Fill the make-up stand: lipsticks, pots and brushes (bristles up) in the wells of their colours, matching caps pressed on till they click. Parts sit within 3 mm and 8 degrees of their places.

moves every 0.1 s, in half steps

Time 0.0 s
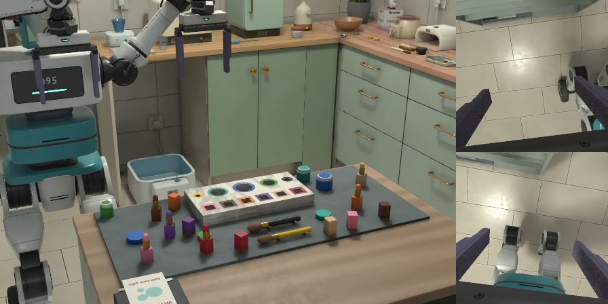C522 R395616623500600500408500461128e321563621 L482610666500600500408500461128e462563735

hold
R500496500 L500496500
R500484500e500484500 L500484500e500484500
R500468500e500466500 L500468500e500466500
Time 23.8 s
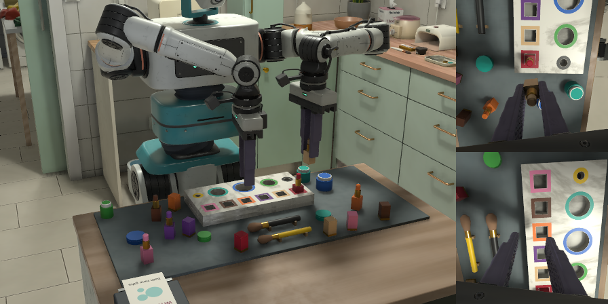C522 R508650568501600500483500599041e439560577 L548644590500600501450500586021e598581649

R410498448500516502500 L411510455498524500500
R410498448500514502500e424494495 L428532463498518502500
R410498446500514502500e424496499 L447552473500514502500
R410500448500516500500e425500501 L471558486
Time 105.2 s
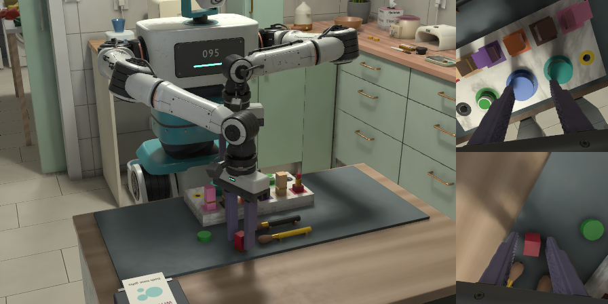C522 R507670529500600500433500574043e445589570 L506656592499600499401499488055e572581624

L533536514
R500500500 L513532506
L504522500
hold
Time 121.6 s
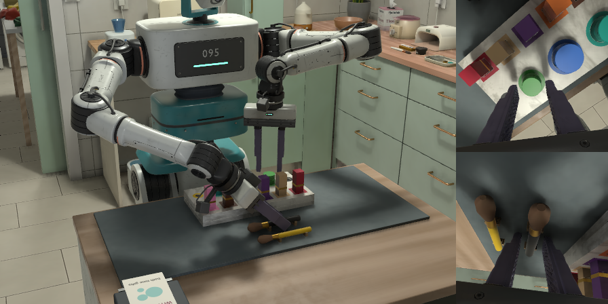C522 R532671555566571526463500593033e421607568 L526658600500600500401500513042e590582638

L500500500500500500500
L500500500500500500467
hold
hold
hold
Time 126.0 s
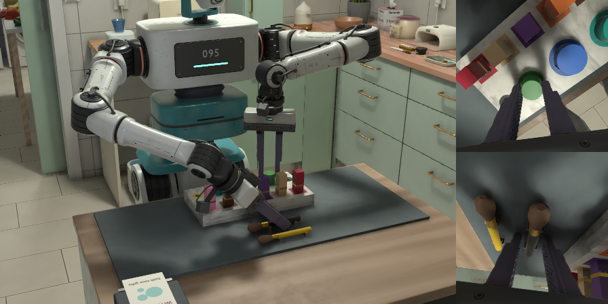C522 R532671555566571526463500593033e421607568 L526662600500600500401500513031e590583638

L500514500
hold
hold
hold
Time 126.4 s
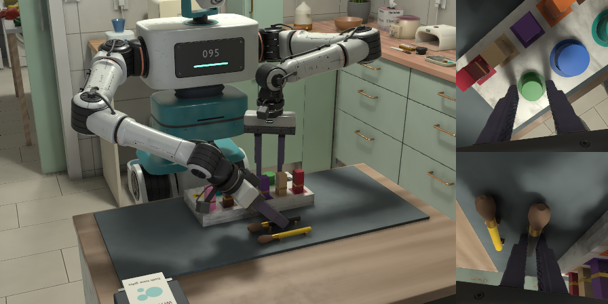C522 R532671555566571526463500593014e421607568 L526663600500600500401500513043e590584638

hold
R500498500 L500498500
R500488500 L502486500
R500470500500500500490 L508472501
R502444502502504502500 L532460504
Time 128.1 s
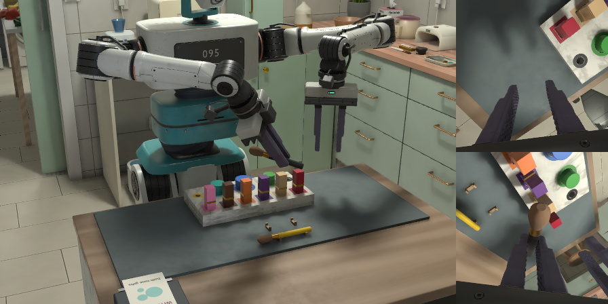C522 R533638570548583528523458587014e428576569 L564646605500600500401500513043e607581668

R503492527520526521500e525472509
R503494525520526521500e523478509 L500500500
R503496525520526519500
R503496527520526519500
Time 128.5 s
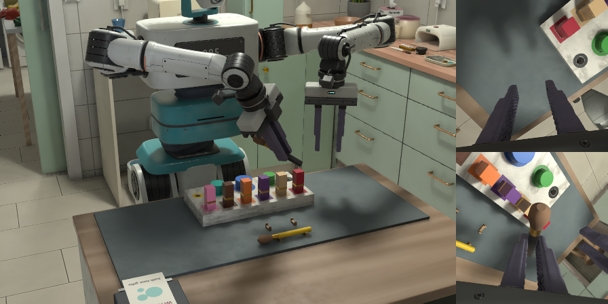C522 R534637575541585532546450573014e433571571 L564646606500600500401500513043e607581668

R503498527522526521500
R503498525520526521500
R503500527520526519500
R502500529520526519500
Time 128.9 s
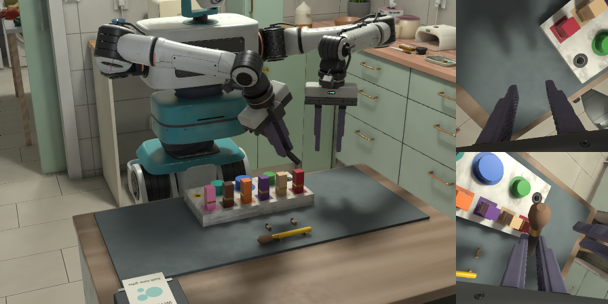C522 R535637581535586537567449554014e438569572 L564646606500600500401500513043e607581668

R503500527520526521500
R503502527520526521500
R503502527520526519500
R505502527520526519500
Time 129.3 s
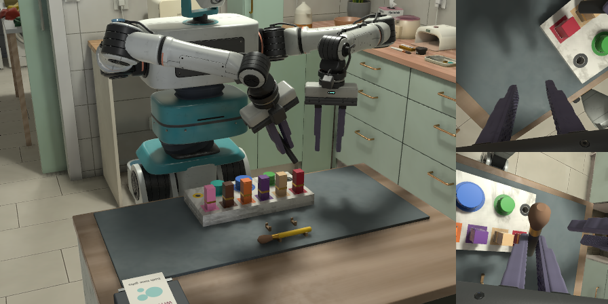C522 R535637587531585544583454531014e442568574 L564646606500600500401500513043e607581668

R505502527520524519500
R503504527522524521500
R503506527522526521500
R505506527520526519500
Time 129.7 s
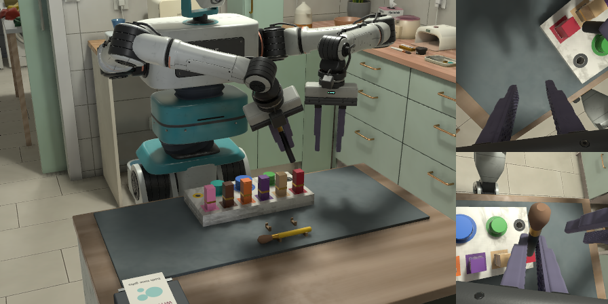C522 R536638593527581552593464507014e446569574 L564646605500600500401500513043e607581668

R505508527520526519500
R505510527520526521500
R505512527520526521500
R505514527520526519500e510502503
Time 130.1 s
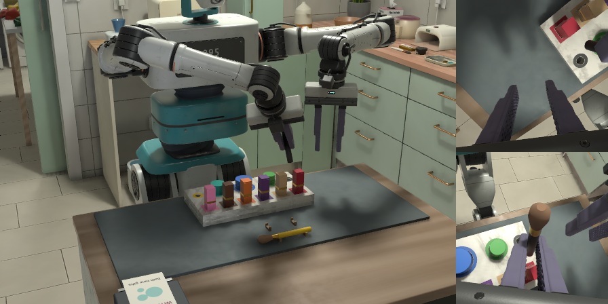C522 R537640599526577558597480483014e448571575 L564646606500600500401500513043e607581668

R505520527520526519500e508508501
R505526527518524518500e508514499
R505534523518522516500
R504542517512518514500
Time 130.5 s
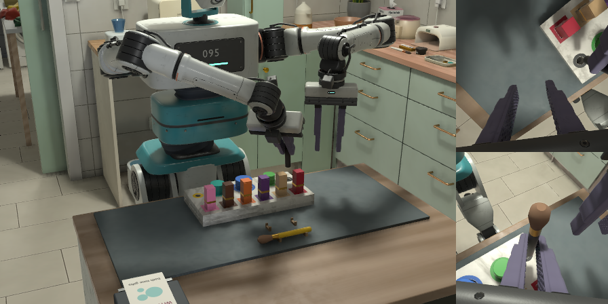C522 R538647604527572564593496465014e450574575 L564646606500600500401500513043e607581668

R503546510509512509500
R499538506
R500524502500502500500
R500510500
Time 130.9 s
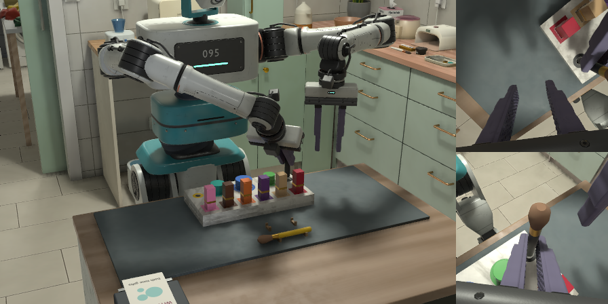C522 R539654606528571565592500461014e451578574 L564646605500600500401500513043e607581668

hold
hold
R502504500
R502508500
R500512500
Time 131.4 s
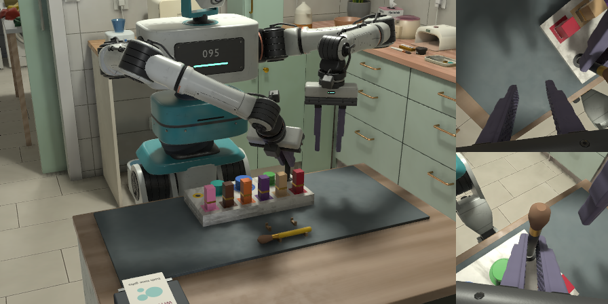C522 R539655606528571565592500461014e451579574 L564646606500600500401500513043e607581668

R500512500
R500516500
R500522500
R500520500
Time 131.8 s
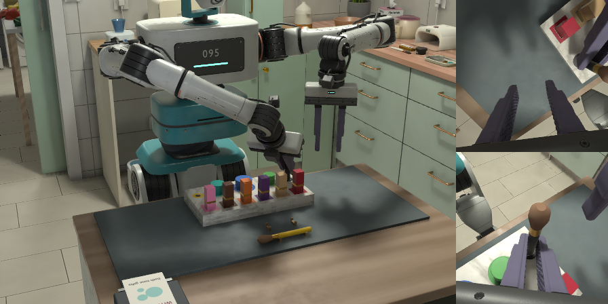C522 R539658606528571565592500461014e452581574 L564646606500600500401500513043e607581668

R500516500
R500510500
hold
hold
R500504500500500500512
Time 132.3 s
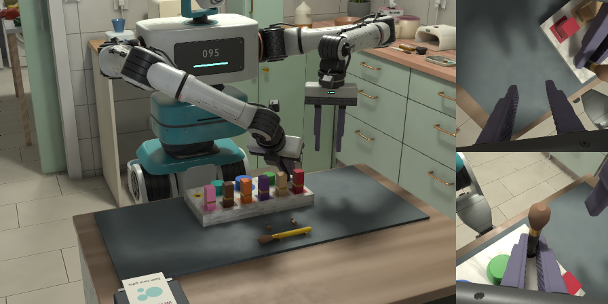C522 R539660606528571565592500461014e452582574 L564646606500600500401500513043e607581668

hold
hold
hold
hold
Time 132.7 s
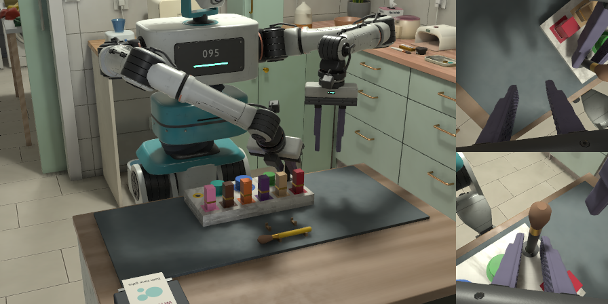C522 R539661606528571565592500461026e452583574 L564646606500600500401500513043e607581668

R500500500
R497494496
R495488489
R491474477
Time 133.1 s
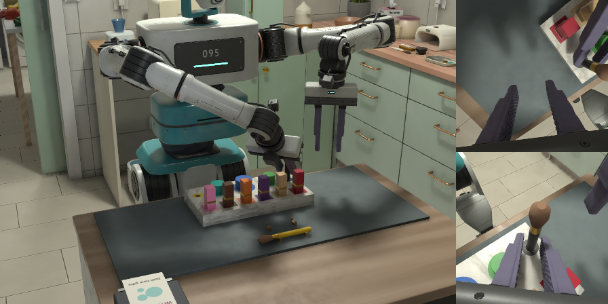C522 R538659604528571565592500461026e452582573 L564646606500600500401500513043e607581668

R485458462
R480446447500502500500
R480442433502506500500
R485450424504514499505
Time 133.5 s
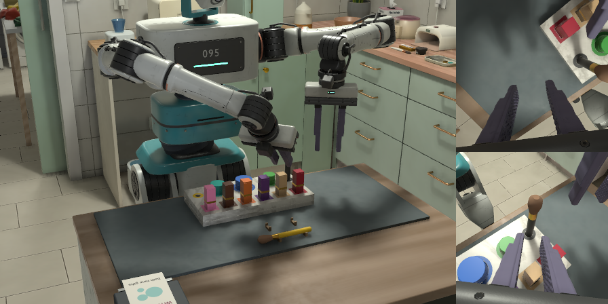C522 R534647591530570564590500457026e447578572 L564646606500600500401500513043e607581668

R494468419504526497500
R502484420505532495500
R507494424505534495500
R509498427505536495500
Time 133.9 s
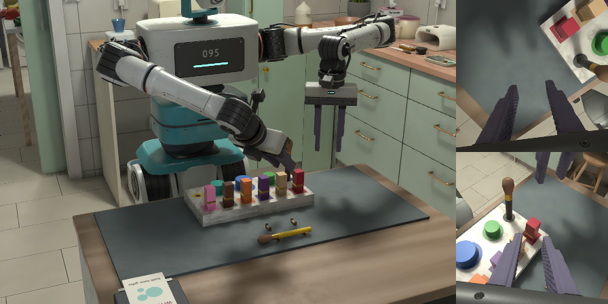C522 R535644574548567557578498437031e439579570 L564646606500600500401500513043e607581668

R507500426505534495500e475508493
R507502426507534493500e476508495
R509506427505536493500e479514491
R507516426505536495500
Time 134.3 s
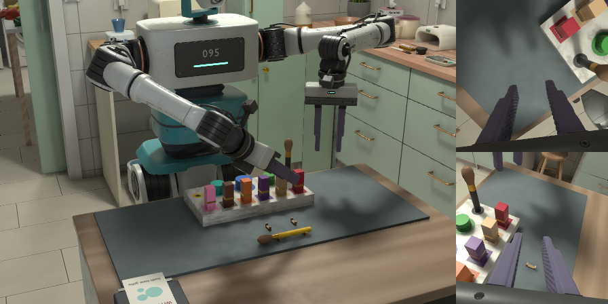C522 R536645558565562545558498419031e434581569 L564646606500600500401500513043e607581668

R507526426505534495500
R506542432505530495500
R505558444504526497500
R503562462502518496500
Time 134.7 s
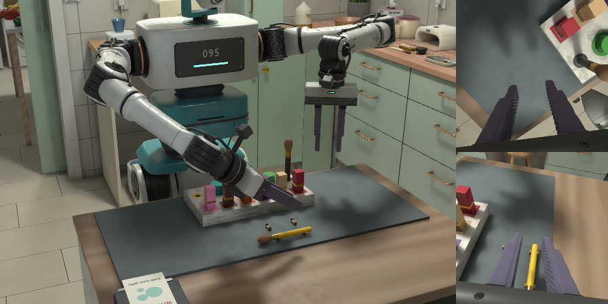C522 R537655544575558533540500408031e432590567 L564646606500600500401500513043e607581668

R502556482500510498500
R501544494
R500528498
R500514498
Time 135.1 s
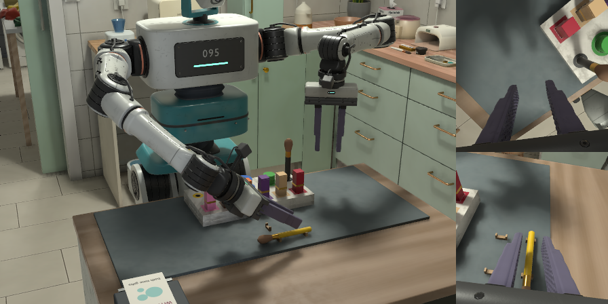C522 R537663542576557530537500407031e433596567 L564646606500600500401500513043e607581668

R500506502
hold
R500500500
hold
R502502500
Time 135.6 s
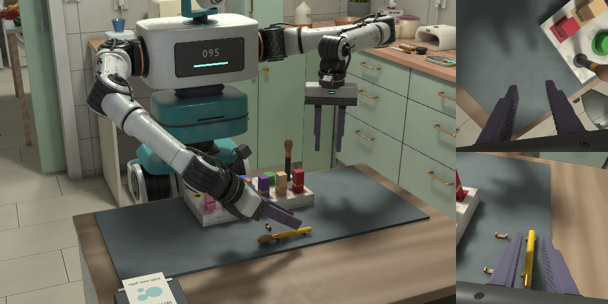C522 R537664542576557530537500407031e433597568 L564646606500600500401500513043e607581668

R502506500
R502512500
R502518500
R502522500
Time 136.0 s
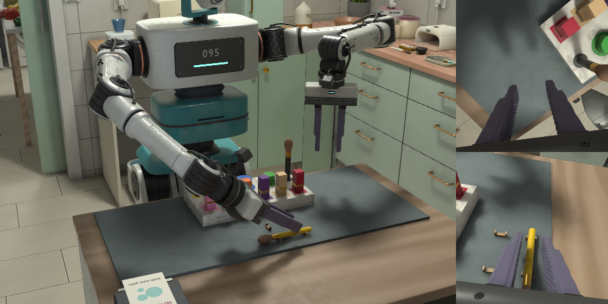C522 R538666543576557530537500407031e434599568 L564646606500600500401500513043e607581668

R500524500
R500520498
R500516500
R500510500
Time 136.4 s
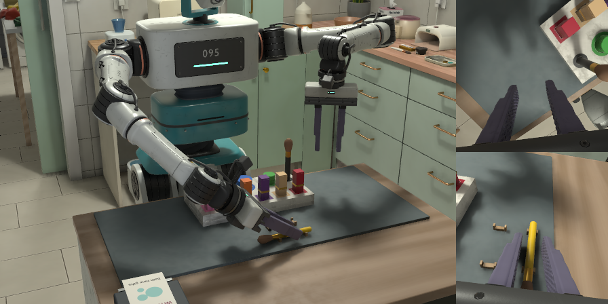C522 R538671543576557531537500407031e435602568 L564646606500600500401500513043e607581668

hold
hold
R500500500500500500477
hold
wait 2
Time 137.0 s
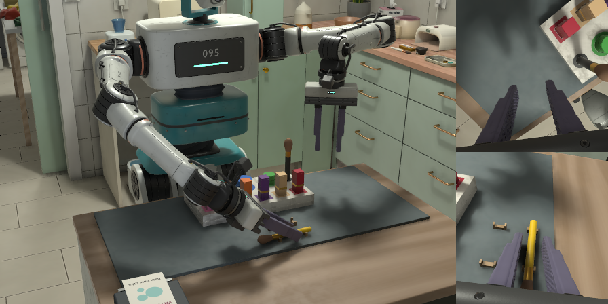C522 R538671542576557530537500407029e435602568 L564646606500600500401500513043e607581668

hold
hold
R500498500
R500488500
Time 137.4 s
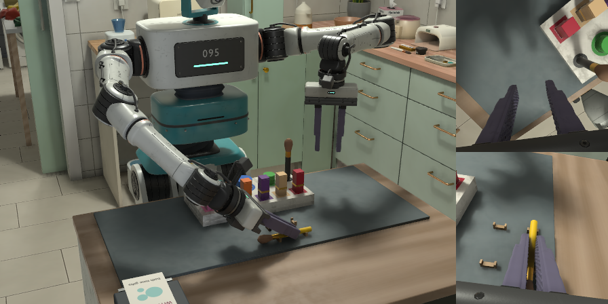C522 R538671543576557531537500407011e435602568 L564646606500600500401500513043e607581668

R500474500500500500490
R496450503498498502500
R491428507496496503500
R482414512489492509500
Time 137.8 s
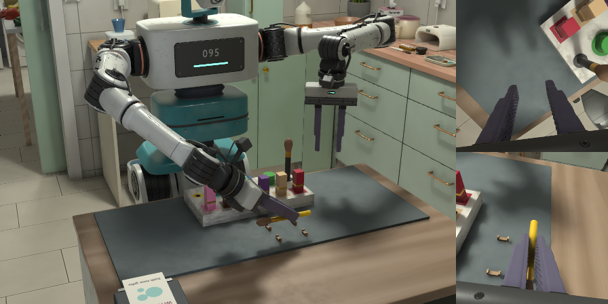C522 R536658543574560530539498408011e432594567 L564646605500600500401500513043e607581668

R473414521482488514500e477400505
R466426528480486518500e480396514
R460444531477484521500e486408518
R458460529475482521500e481428520
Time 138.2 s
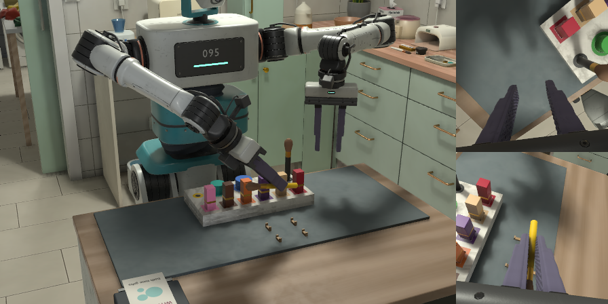C522 R529643549562574526549488414011e427572570 L564646606500600500401500513043e607581668

R458470529475482521500e483440520
R458478529475484521500e485444522
R458484529475484521500e487450521
R458490527475482521500e489456521
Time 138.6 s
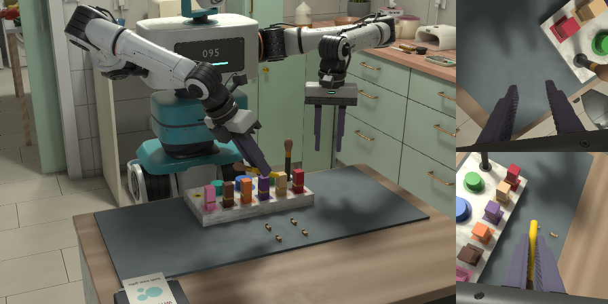C522 R519639556547587517562481424011e423560575 L564646605500600500401500513043e607581668

R460494527475482521500e489462521
R460496527473484521500e493460523
R458496527473484521500e493462523
R458500527475484521500e495466522
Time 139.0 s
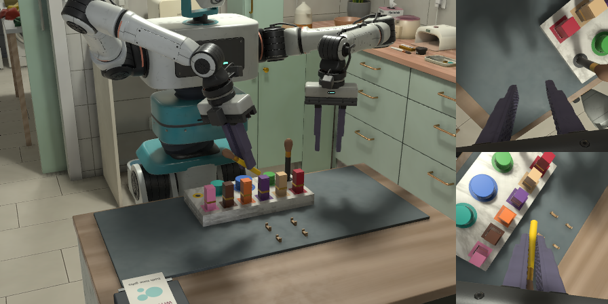C522 R510638562531595503574478437011e421551579 L564646606500600500401500513043e607581668

R461502525475484519500
R459500525475482521500
R458500527475482521500e505472525
R460500527475484521500e505474523
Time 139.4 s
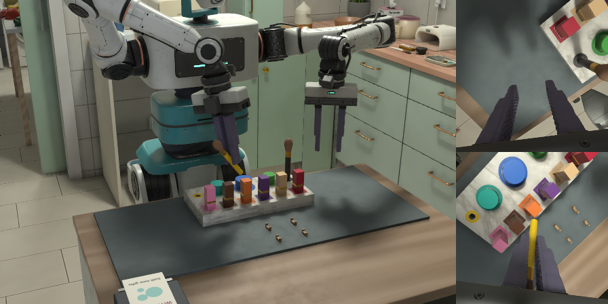C522 R501638568517598487585479451011e421543585 L564646606500600500401500513043e607581668

R461500525475484521500
R461500525475484521500
R461502525475484521500
R459502525473484521500
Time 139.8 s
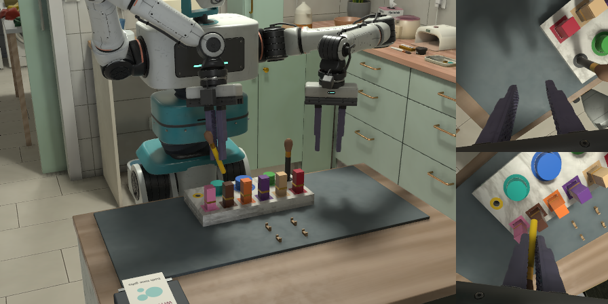C522 R493638573504595469593485466011e425535593 L564646606500600500401500513043e607581668

R459506525473484521500e526476533
R461512525475484521500e528488520
R463520524477484519500e541488523
R467532524478486517500e561488530
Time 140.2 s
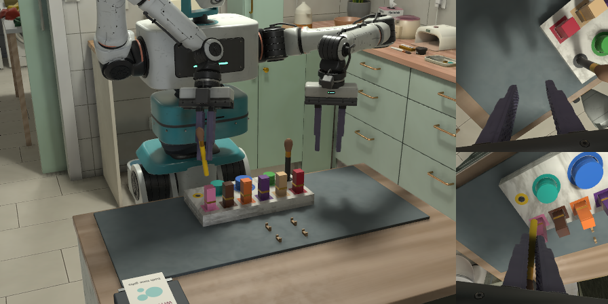C522 R484642578495587452598494480011e432531600 L564646605500600500401500513043e607581668

R469544522480488518500
R478550513486490512500
R489550507493494505500
R496538503498498502500
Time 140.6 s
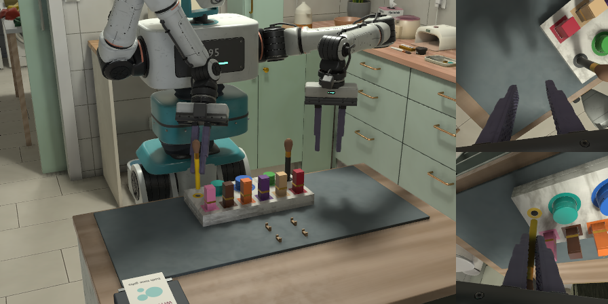C522 R480652581492582443599500486011e448533603 L564646605500600500401500513043e607581668

R500524502
hold
R500502500
hold
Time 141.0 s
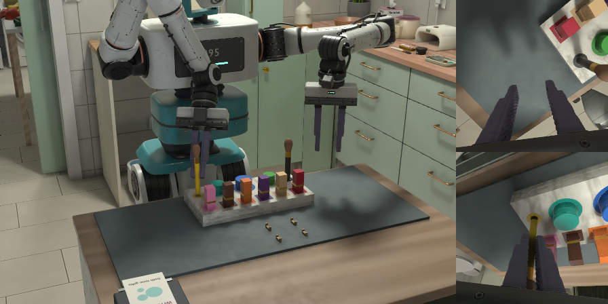C522 R480654581492582443599500486011e451535603 L564646606500600500401500513043e607581668

R500500500
hold
R500504500494500499500
R500506498490500501500
R500508500
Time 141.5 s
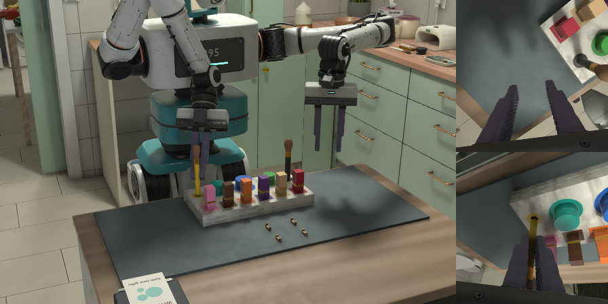C522 R480655581492580440599500486011e454535604 L564646606500600500401500513043e607581668

R500512500e509514489
R500518500e505520476
R500520500e507524475
R500520498e509524477
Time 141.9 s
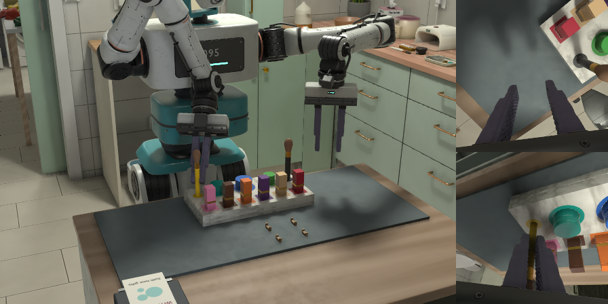C522 R480659581492579440599500486011e456539600 L564646605500600500401500513043e607581668

R500516500e506520481
R500508500e501512488
hold
hold
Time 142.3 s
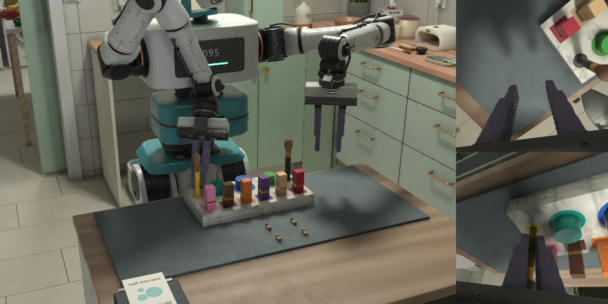C522 R480661581492579439599500486011e457542598 L564646606500600500401500513043e607581668

R500502500500500500510
R500502500500500500508
hold
hold
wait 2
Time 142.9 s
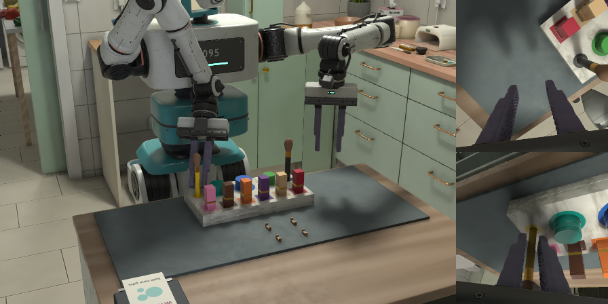C522 R480661581492579440599500486019e457542598 L564646605500600500401500513043e607581668

R501494504
R501484510
R503466523
R505446539
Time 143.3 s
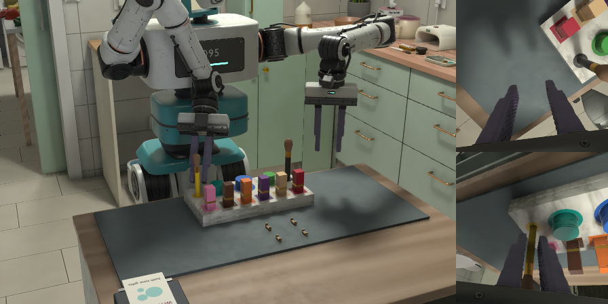C522 R481657584492579440599500486019e455540599 L564646605500600500401500513043e607581668

R504428547
R504414549
R502412534
R498420514
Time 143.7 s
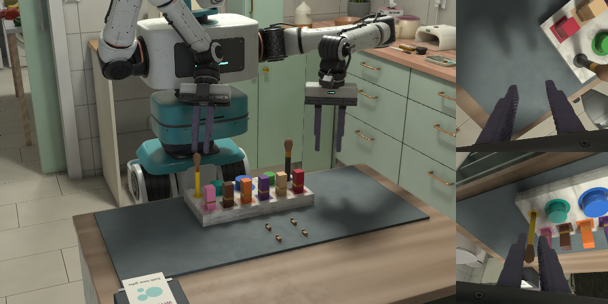C522 R481639593492579439599499486019e445531605 L564646606500600500401500513043e607581668

R493440479
R485464442
R482486417e437508472
R481502409e447514469
